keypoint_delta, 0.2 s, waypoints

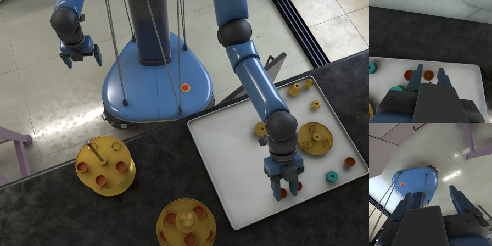R -344 1062 646, 0 100 0, -100 0 -8, 94. L 288 1007 185, 18 77 -62, -96 0 -28, 40. Base. Camera 1062, 0 93 37, 100 0 0

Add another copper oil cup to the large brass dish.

R500500500 L500508501 B500500500
